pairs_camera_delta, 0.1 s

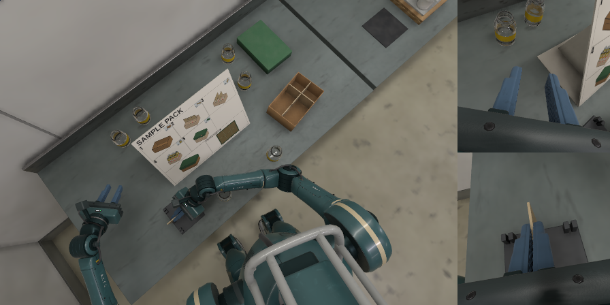R -201 244 1012, -59 63 51, -66 -74 15, 2. L -390 125 907, 7 -66 75, 100 8 -2, 30. Base. Camera 1121, 0 -21 -98

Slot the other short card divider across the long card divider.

R: position x=+1 y=-8 z=-40 rotation rx=-0.1 ry=+0.0 rz=+0.1 grip=-2 | L: position x=+0 y=+0 z=+0 | base forward=+0 left=+0 turn_left=+0.0
